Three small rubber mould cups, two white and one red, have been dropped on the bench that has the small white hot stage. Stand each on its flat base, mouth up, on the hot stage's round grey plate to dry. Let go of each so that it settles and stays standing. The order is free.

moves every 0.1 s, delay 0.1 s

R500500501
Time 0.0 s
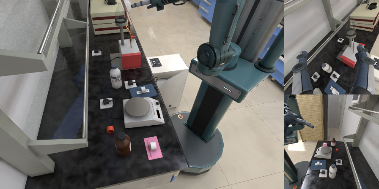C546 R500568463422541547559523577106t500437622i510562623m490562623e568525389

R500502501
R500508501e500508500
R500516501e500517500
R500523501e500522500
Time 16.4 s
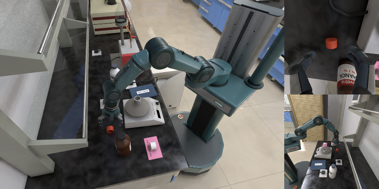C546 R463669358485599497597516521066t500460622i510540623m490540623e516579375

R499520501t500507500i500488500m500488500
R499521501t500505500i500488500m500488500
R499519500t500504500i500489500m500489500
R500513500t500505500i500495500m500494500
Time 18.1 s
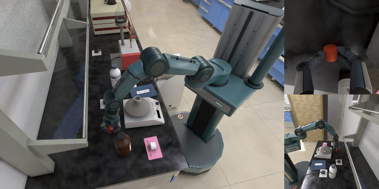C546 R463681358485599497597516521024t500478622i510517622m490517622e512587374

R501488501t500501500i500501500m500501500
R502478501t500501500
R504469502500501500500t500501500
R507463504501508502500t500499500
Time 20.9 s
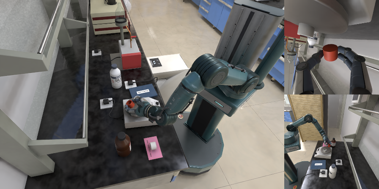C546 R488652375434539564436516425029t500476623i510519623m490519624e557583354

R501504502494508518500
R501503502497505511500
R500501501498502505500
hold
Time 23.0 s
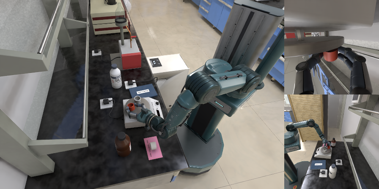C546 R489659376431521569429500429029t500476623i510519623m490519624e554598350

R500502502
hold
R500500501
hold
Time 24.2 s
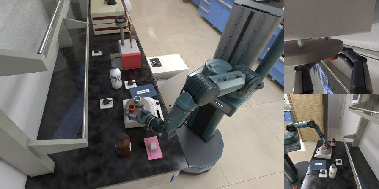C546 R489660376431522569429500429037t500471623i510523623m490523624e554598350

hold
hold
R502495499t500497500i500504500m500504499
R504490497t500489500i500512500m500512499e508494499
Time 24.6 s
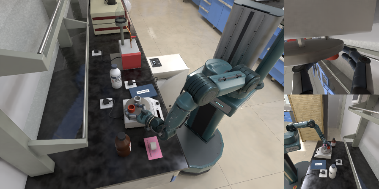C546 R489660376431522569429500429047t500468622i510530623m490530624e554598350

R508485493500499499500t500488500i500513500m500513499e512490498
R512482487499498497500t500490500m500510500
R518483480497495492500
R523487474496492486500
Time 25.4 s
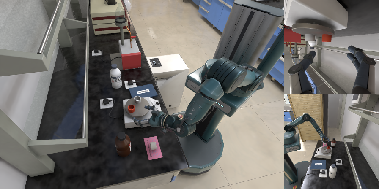C546 R504651357429549551448513415073t500456622i510543623m490543623e573576350

R525507468493480479500
R523510471492479479500
R520513475492478480500
R516515479492477482500
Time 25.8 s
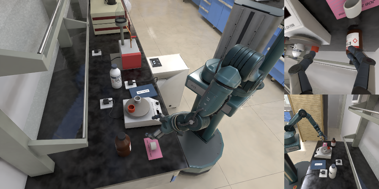C546 R515656343437574524481515403073t500456622i510543623m490543623e578567353

R511518484491478485500
R507519490491481487500
R504518496493485490500
R501515499495489493500
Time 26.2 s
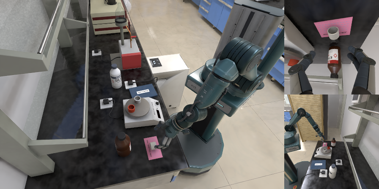C546 R520664336451587497513504401073t500456622i510543623m490543623e575567357

R500510500497493496500
R499505501
hold
R500500501
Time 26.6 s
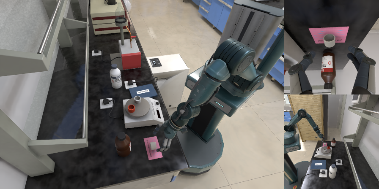C546 R520668336456589490522500402073t500456622i510543623m490543623e573569358

hold
hold
R498505501t500505500i500496500m500496500
R497511501t500513500i500488500m500488500
R496516500t500512500i500488500m500488500
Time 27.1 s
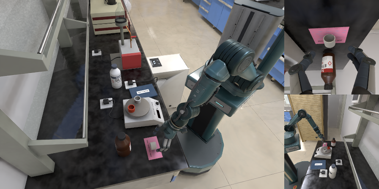C546 R520669336456589490522500402070t500458622i510542623m490542623e572572357

R495519500i500488500m500488500
R495519500t500504500i500488500m500488500
R496517500t500504500i500489500m500489500
R497513500t500511500i500495500m500495500
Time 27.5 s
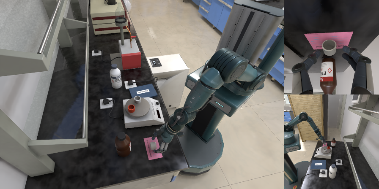C546 R518677335456589490522500402045t500468622i510527623m490528623e570579357

R498509500t500510500i500495500m500495500
R499505500t500504499i500497499m500497499
Rt500508498i500490498m500490498
Rt500514495i500485496m500485496
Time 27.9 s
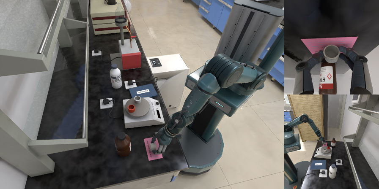C546 R517681335455589490522500402032t500476622i510522623m490522623e569582356

Rt500516494
Rt500517495
Rt500514495i500490497m500490497
Rt500511497i500492498m500491498
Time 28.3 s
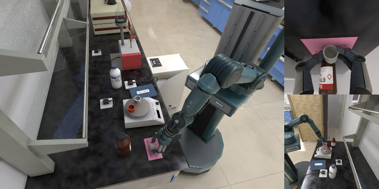C546 R517681335455589490522500402025t500479621i510518622m490518622e569582356

Rt500507498i500494499m500493499
Rt500504499i500496499m500496499
Rt500502500i500498500m500498500
Rt500501500i500499500m500499500
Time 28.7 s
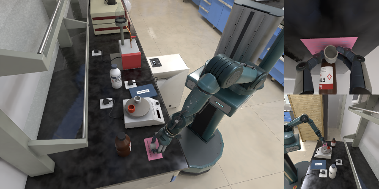C546 R517681335455589490522500402024t500479621i510517623m490517623e569582356

R500496501t500499500i500500501m500499500
R500490502m500500499
R501482502
R502475503500499500500i500500499m500501500
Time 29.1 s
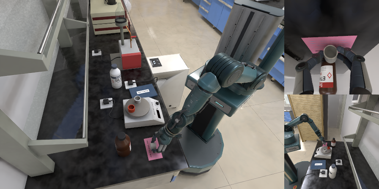C546 R517678335455589490522500402027t500476622i510518624m490518623e570578357

R501470507502497501500t500500501
R500467511506493502500t500502500i500499499m500499500
R498467517511487504500t500506498i500497499m500495499
R496471522516481505500t500508498
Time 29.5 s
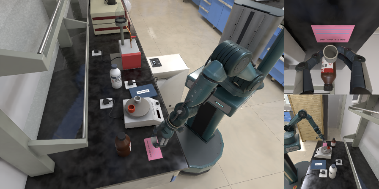C546 R517665338454588492529507405028t500476622i510518623m490519623e572566359

R495476526520477506500t500506498
R494481528523475506500t500504499
R493485529525474506500t500503500i500498500m500497500
R492489529526474505500t500502500
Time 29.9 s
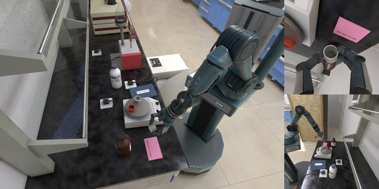C546 R515655349447585502557537427027t500477622i510518623m490518623e574559363

R492491529526475504500t500501500
R492493528527475503500i500499500
R493495527528476502500t500501500m500498499
R493496527529477501500t500501500e498501503
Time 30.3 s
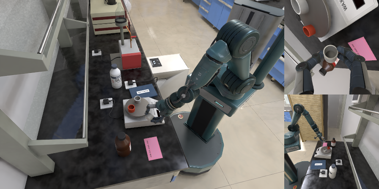C546 R511651361440579513574561473027t500476622i510518623m490518623e573557365

R493497525529477499500e499504503
R494498524530477498500t500501500m500499500e496505502
R494500522530478498500e491506500
R494501520531479497500e493506499
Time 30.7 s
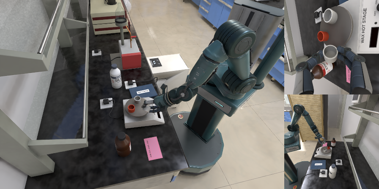C546 R508650372434571524575560527028t500476623i510518623m490518623e570559366

R495502518531480496500
R496502515531481495500i500500499
R497503511530482494500t500501500i500500499
R498504509528484494500i500499500e493512494
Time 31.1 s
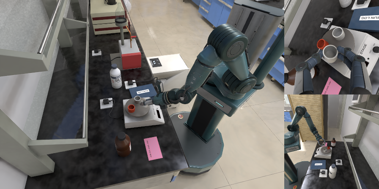C546 R506651379430562535564533570029t500476623i510518623m490519623e565563365

R499504505523487495500i500500501
R500503503517491496500t500501499
R500502502511495497500i500499500m500499500
R499502502505498499500
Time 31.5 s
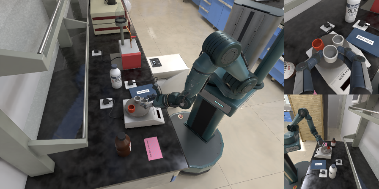C546 R506652381427555541552504586029t500475623i510519624m490519623e563567363

hold
R500500501500500500500t500503499i500498499
Rt500505499i500497499m500497499
Rt500506499
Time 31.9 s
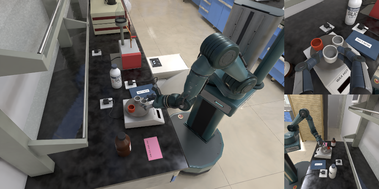C546 R505653381427554542551501586029t500475622i510518623m490519624e562567363

Rt500506499i500496499m500496498
R500503501501499500500m500496499
R501507501t500503499i500497499m500497499
R501509502502499499500t500502500m500498500
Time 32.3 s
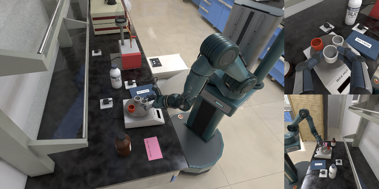C546 R505654381427554542550501587027t500477622i510518623m490518623e561568362

R500511502502499499500t500501500i500498500
R500510502502499500500i500499500
R500509501501499500500
R500507501t500501500m500499500
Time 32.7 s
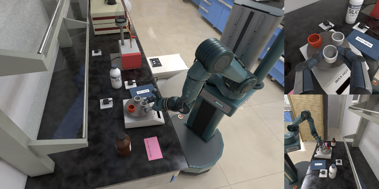C546 R506658381427553542549498587028t500476622i510518623m490518623e558572361

R500504502
hold
hold
hold
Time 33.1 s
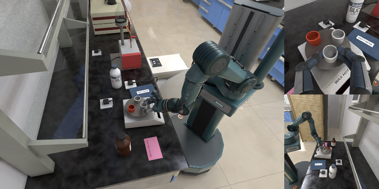C546 R505660381427553542549498587029t500475622i510518623m490518623e557573361

R500500501t500501500i500499500m500499500
R500501501t500501500i500499500m500499500
Rt500498500i500502500m500502500
Rt500497500i500503500m500503500
Rt500495500i500505500m500505500
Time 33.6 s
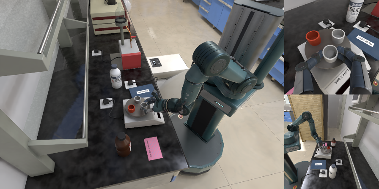C546 R506660381427553542549498587030t500474623i510519623m490519624e557573361

Rt500492500i500511500m500511500
Ri500511500m500511500
Rt500497500
R500499501
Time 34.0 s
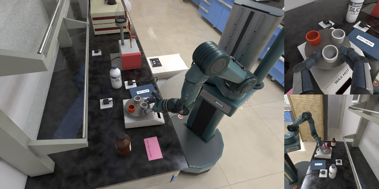C546 R505660381427553542549498587047t500467623i510528623m490529624e557573361

R501495501
R501489500
R503482499i500501500
R506476498
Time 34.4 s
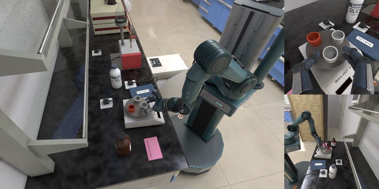C546 R506657381427553542549498587050t500467623i510531623m490531624e560570361

R511470495e534477504
R515467493e541479505
R518469491e542482505
R518475491e536487504
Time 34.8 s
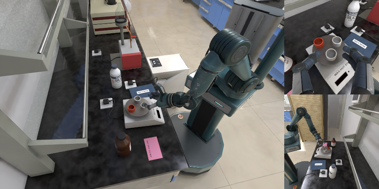C546 R511644378426553542548498587050t500467623i510531623m490531624e576561364

R513483493e526492503
R508490496
R503496499
R501499500
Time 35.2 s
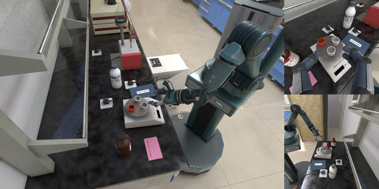C546 R516638375427553542549498587050t500467623i510531623m490531624e584558365

hold
hold
hold
hold
